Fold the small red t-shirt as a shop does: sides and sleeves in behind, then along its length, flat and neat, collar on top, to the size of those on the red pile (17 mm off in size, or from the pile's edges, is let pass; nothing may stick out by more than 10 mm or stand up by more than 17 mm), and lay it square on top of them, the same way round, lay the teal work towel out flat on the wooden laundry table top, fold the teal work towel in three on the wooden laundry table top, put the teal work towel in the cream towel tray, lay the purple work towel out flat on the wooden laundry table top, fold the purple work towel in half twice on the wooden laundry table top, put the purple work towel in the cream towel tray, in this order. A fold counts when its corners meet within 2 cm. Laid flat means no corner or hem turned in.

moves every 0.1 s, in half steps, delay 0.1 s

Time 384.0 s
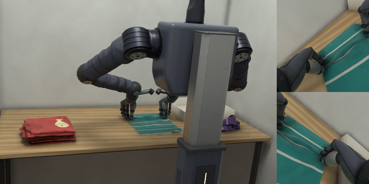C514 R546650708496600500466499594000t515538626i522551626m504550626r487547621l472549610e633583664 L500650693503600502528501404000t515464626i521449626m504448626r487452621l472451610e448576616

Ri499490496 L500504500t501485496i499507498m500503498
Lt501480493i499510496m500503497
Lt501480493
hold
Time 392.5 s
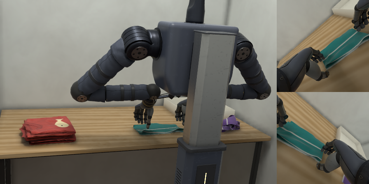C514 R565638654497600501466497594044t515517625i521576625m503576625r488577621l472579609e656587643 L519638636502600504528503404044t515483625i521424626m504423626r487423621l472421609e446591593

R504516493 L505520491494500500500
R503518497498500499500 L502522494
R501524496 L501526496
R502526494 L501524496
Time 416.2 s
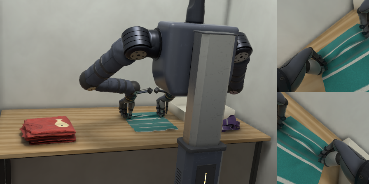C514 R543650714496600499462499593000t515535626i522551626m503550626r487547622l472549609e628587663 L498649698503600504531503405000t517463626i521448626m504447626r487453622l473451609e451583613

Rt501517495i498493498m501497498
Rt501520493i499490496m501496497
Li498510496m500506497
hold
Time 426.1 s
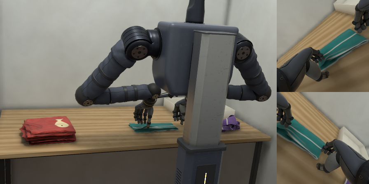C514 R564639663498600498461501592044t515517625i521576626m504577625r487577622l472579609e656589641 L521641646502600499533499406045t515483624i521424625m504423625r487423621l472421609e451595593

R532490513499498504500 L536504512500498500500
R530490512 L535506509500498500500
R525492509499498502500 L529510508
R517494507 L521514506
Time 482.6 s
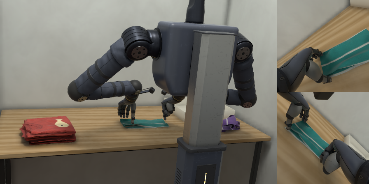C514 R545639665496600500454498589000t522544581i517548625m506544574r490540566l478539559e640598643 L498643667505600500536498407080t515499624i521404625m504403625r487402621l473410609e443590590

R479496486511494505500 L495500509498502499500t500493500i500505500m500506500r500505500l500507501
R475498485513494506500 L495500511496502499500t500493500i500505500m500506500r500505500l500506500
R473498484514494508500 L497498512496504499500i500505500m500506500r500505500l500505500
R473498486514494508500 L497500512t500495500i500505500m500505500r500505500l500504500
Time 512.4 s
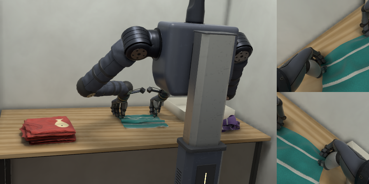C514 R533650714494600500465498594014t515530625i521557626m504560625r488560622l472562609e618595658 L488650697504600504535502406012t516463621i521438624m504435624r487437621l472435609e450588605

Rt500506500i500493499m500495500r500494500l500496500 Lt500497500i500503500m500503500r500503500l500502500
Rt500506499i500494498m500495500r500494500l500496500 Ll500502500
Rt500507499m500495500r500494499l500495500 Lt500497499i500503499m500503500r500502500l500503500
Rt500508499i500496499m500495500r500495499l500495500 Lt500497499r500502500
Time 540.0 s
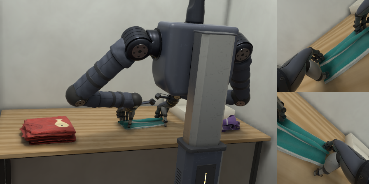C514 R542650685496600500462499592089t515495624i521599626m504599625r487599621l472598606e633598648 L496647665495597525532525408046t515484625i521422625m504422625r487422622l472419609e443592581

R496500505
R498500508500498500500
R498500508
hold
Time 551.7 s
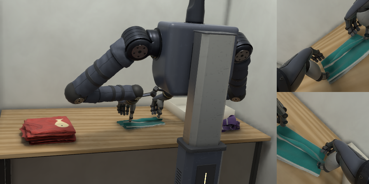C514 R535641690495600501451496587034t515522624i521571626m504572625r488573622l472576610e630594654 L497639665497598520536520409045t515483625i521423626m504424625r488424622l473423609e442591584

R501500502t500499500i500501500 L497500503495496496500i500505500m500504500
R501500502 L497502503495496496500t500496500m500505500
R501498502502498501500 L495502503495496496500t500499500i500502500m499500500
L496502505494496498500t500493499i500504499m500501500
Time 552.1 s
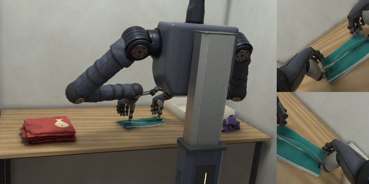C514 R536641691494600501450496587036t515521624i521572626m504572625r488573622l472575610e631594654 L496640665499599516539515409039t515481625i521427626m504427625r488427622l473425609e442590585

R502500501 L497502503494496498500t500497500i500501500
R502500501499500502500 L497500503497496497500t500496500i500503500
R501498502499498502500 L496500505495496496500t500501500i500499500
R501498502 L496502505494496498500
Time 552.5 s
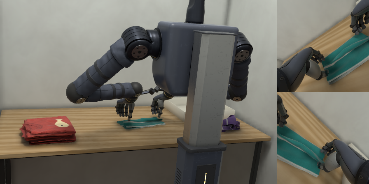C514 R536641691493600502449495586036t515521624i521572626m504572625r488573622l472575610e632594654 L495640666500599512542511410034t515477624i521429626m504427625r488427622l473425609e443591586

L499502504496496499500
R502500501 L499502502497498497500
L498500501
hold
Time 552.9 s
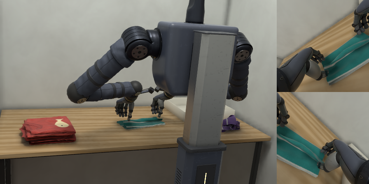C514 R536641692493600502449495586036t515521624i521572626m504572625r488573622l472575610e632594654 L495640667501600509544508410036t515478624i521428625m504427625r488427622l473425609e443591587

hold
hold
R503510497498502499500 L505512497496502499500
R505520495496504499500 L510522494493502496500
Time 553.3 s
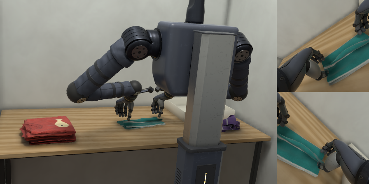C514 R536642691493600501449496586036t515521624i521572626m504572625r488573622l472575610e632594654 L495641667502600508543506410036t515478624i521428625m504427625r488427622l473425609e443591587

R505524497 L507526496493502496500
R502520499 L502524499
R500520500 L500522500e501500502
R500518500 L500518500
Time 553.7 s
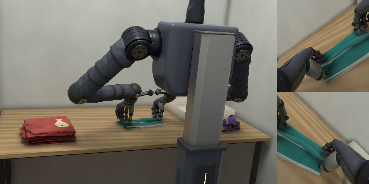C514 R537646691494600500450497587036t515521624i521572626m504572625r488573622l472575610e632595653 L496646666504600504542502409036t515479624i521428625m504427625r488427622l473425609e444592587

R500512500 L498510501
R500506500 L500506500
hold
hold
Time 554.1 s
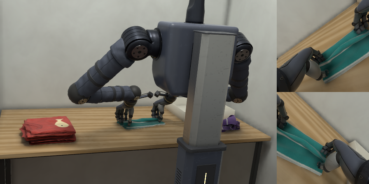C514 R537648691494600500450497587036t515521624i521572626m504572625r488573622l472575610e632596652 L496648666504600505542503409036t515479624i521428625m504427625r488427622l473425609e444592587

hold
Rt500505500i500494500m500495500r500495500l500496500 Lt500496500i500505500m500505500r500505500l500505500
hold
Ri500494500m500495500r500495500l500496500 Lt500496500i500505500m500505500r500505500l500505500
Rt500504500i500493500m500495500r500495500l500495500 Lt500496500i500505500m500505500r500505500l500505500
Rt500504500i500494500m500495500r500495500l500495500 Li500505500m500505500r500505500l500505500
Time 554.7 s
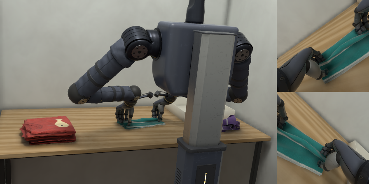C514 R537648691494600500450497587025t515526624i521565626m504567625r488567622l472571610e632596652 L496648666504600505542503409026t515474624i521433625m504433625r488432622l472430609e444592587

Rt500504500i500493500m500495500r500495500l500494500 Lt500497500i500505500m500505500r500505500l500505500
Rt500504500i500493500m500495500r500495500l500494500 Lt499496500i500505500m500505500r500505500l500505500
Rt500504500i500493500m500495500r500495500l501494500 Li500505500m500505500r500505500l500505500
Rt500504500i500493499m500495500r500495500l501494500 Lt500496500i500505500m500505500r500505500l500505500
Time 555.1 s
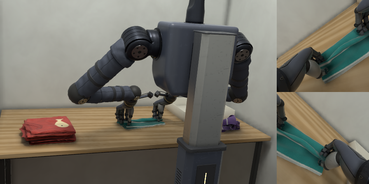C514 R537648691494600500450497587012t515531624i521557626m504560625r488561622l472563610e632596652 L496648666504600505542503409016t515470624i521440625m504439625r488439622l472437609e444592587

Rt500504500i500493499m500495500r500495500l500494500 Lt500496500i500505500m500505500r500505500l500505500
Rt500505500i500494499m500495500r500495500l500494500 Lt500496500i500505500m500505500r500505500l500506500
Rt500505500i500495499m500495500r500495500l500494500 Lt500496500i500506500m500505500r500505500l500506500
Rt499505500m500494500r500495500l500494499 Lt500496500i500506500m500505500r500506500l501506500
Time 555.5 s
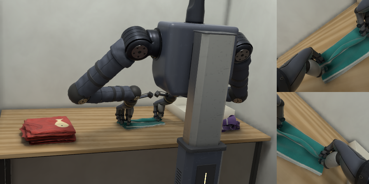C514 R537648691494600500450497587001t516536625i522550626m504554626r488555622l472556610e632596652 L496648666504600505542503409005t515466624i521446626m504446625r488445622l472444609e444592587

Rt500506500m500494500r500495500l500494499 Lt500495500i500506499m500505500r500506500l501506500
Rt500507500m500495500r500495500 Lt500495500i500506498m500505500r500506500
Rt500506499i499496499m500498499 Lt500493500m500505500
Rt501511497i499494498m500497498 Lt500493498m500502498
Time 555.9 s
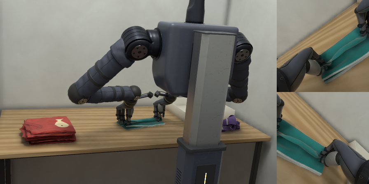C514 R537648691494600500450497587000t515537626i522550626m504550627r488549622l472549609e632596652 L496648666504600505542503409000t515465625i521449626m504450626r488451622l472450610e444592587

Rt502516494i498491496m500495497 Lt501487496i499508497m500504497
Rt502519493i498490496m501494497 Lt501482494i499511496m500506497
hold
hold
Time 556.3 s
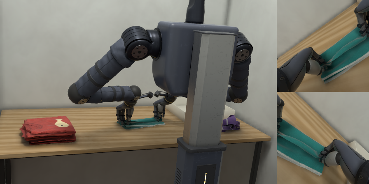C514 R537648691494600500450497587000t514538625i521550626m504549626r488547622l472549609e632596652 L496648666504600505542503409000t515464625i522449626m504450626r488453622l473451609e444592587

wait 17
R500498500 L500498500
R500494500 L500494500501500502500
R499486504504498501500 L500488500503498503500
R496480507505498504500 L499482502506498502500
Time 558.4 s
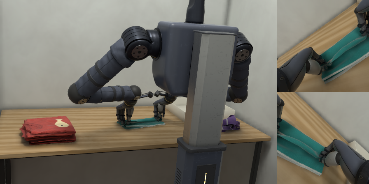C514 R537648691494600500450497587000t514538625i521550626m505549626r488547622l472549609e632595652 L496648666503600505542503409000t515464626i523450626m503451626r488453622l473451609e444592587

R493478511505500504500e501492511 L496478505506498502500t501482494
R492478514505500504500 L494476509507498504500
R488478522507500504500 L489476518509498505500
R482478528509500505500 L483476524509500505500
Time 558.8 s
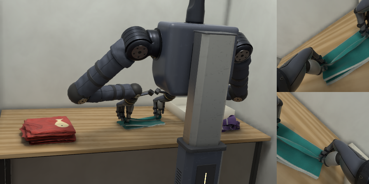C514 R535643694491600505450492586000t514538625i521550626m505549626r488547622l472549609e632594654 L495643668501599510544509411000t515464626i523450626m503451626r488453622l473451609e444591587

R478482534509500505500 L480480530509500505500
R477484537507500504500 L477484531509500505500
R477488539507500504500 L477490533509500505500
R479492538507500506500 L477494533507500504500e495490511
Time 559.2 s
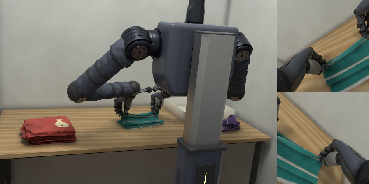C514 R531639702488599511450485585000t514538625i521550626m505549626r488547622l472549609e627594657 L490638675498598517543517411000t515464626i523450626m503451626r488453622l473451609e443590589

R480496536507500506500 L481496532507500504500e496490514
R479496538507500504500 L479496532507500504500
R477496537507500504500 L478498534506500502500
R478496535505500504500 L478498534506500502500
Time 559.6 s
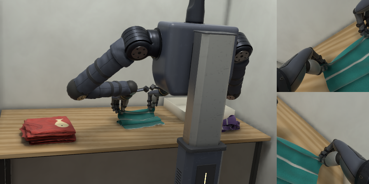C514 R526638710485598515451479584000t514538625i521550626m505549626r488547622l472549609e623593659 L485638682495597522543522412000t515464626i523450626m503451626r488453622l473451609e442588591

R480498536505500504500 L480498534506500502500
R479498538505500504500 L480498534507500504500
R479500538507500504500 L478498535507500504500
R477498539507500504500e474492514 L477500537507500504500
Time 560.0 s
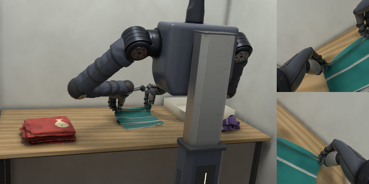C514 R522637717483597518451475583000t514538625i521550626m505549626r488547622l472549609e618593660 L481637689493596526542526413000t515464626i523450626m503451626r488453622l473451609e443588593

R474500541507500504500 L477502539507500504500
R476504543507500504500 L477506537507500504500
R480508536507500504500 L482508528508500502500
R484510527509500505500 L491512516508500502500e505502505
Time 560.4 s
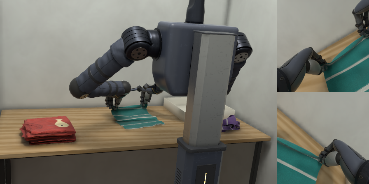C514 R516638726480595523452470582000t514538625i521550626m505549626r488547622l472549609e612591662 L476638697490595531541532415000t515464626i523450626m503451626r488453622l473451609e444588596

R495522509509500505500 L500524500507500504500e507508498
R504534493507500504500 L505534489507500504500
R511536484 L509534484502500501500
R511528482500500500500 L511526482
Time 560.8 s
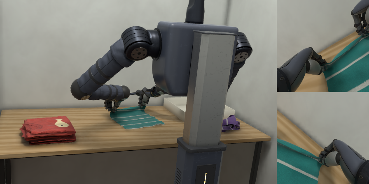C514 R515643729477593529452463580000t514538625i521550626m505549626r488547622l472549609e609595659 L476644698488593536541537417000t515464626i523450626m503451626r488453622l473451609e446591595

R511520484498500499500 L509518484496500499500
R508514486496500499500 L508514486
R507508489 L506508491498500499500
R506506493499500498500 L504506493
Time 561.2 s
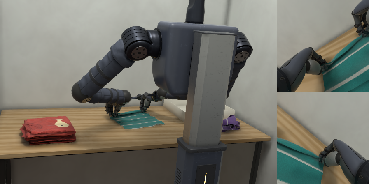C514 R517647725477594527452465581000t514538625i521550626m505549626r488547622l472549609e611596657 L478648695489593534541535416000t515464626i523450626m503451626r488453622l473451609e447592593

hold
L501500498
hold
hold
R498498499495502495500t502515495i500493497m500498498r499502500l500503501 L500498500490498497500t501485495i498507497m501502498r499497500l499498500
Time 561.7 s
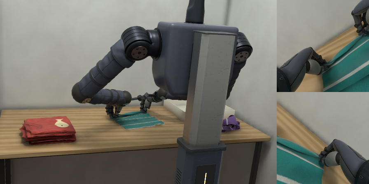C514 R517648725478594527452466581000t514538625i521550626m505549626r488547622l472549609e611597657 L478648694489594534541535416000t515464626i523450626m503451626r488453622l473451609e447592593

R498498499489502489500t501501498i501506501m499510500r500508500l498512502 L500498500483496495500t500499498i499494501m500490500r499488501l497488501
R498498501481500487500t501485499i500521501m499519500r498527502l499523501 L499498502479498492500t500513499i500480501m500479500r499479501l499476501
R499500502477500485500t500479499i499523500m500521500r500526500l499523500 L500500500476500489500t500518499i500476501m500476501r500478500l501475500
R500498500477500485500t500480500i499519499r501518499l501514499e481466532 L500498500475500487500t500518500i499478498m501485499r501486499e491478525
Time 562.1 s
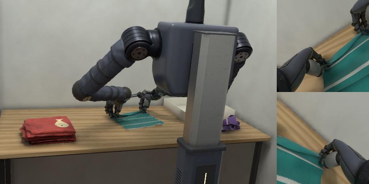C514 R517648725487598515450480584025t515527624i521567626m504566626r486569623l471570610e608592662 L478648694494598519544520412025t515474625i522435627m503433626r487434623l471429611e446590597

R501498498475500485500t500490500i500510499m500510500r501507498l501509499 L501498498475500487500t500509500m501491499r501490499l501492499
R502498499475500485500t500497500l502505499 L501498498476500487500i499495499r500493499
R501500498476500487500i500501500 L501498498476500487500i500499500
R501500498480500488500r500501500 L500500500478500490500r500498500
